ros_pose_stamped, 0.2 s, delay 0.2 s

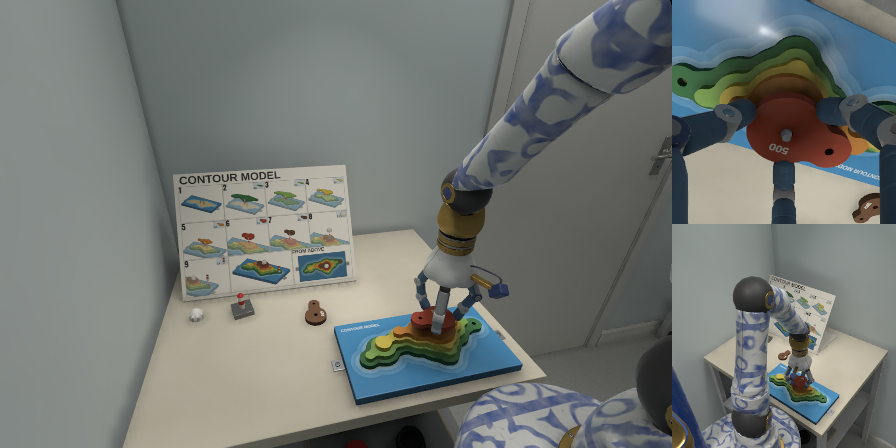R 375 71 88, 0 0 -100, 15 99 0, 51, tips 0 -31 146, 29 17 146, -31 18 146. Base. Camera -49 376 529, 86 -21 -46, -23 -97 1
pose: {position: {x: 0.3747, y: 0.0707, z: 0.0881}, orientation: {x: 0.074, y: 0.997, z: 0.002, w: 0.001}}
gripper: {position: 0.0509}
thumb: {thumb_x: 0.0000, thumb_y: -0.0310, thumb_z: 0.1462}
index: {index_x: 0.0291, index_y: 0.0173, index_z: 0.1461}
middle: {middle_x: -0.0307, middle_y: 0.0176, middle_z: 0.1461}
base: {forward: 0.0000, left: 0.0000, turn_left: 0.000}

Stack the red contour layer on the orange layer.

pose: {position: {x: 0.3744, y: 0.0708, z: 0.0737}, orientation: {x: 0.075, y: 0.997, z: 0.002, w: 0.001}}
gripper: {position: 0.0360}
thumb: {thumb_x: 0.0000, thumb_y: -0.0117, thumb_z: 0.1389}
index: {index_x: 0.0035, index_y: 0.0039, index_z: 0.1351}
middle: {middle_x: -0.0050, middle_y: 0.0028, middle_z: 0.1351}
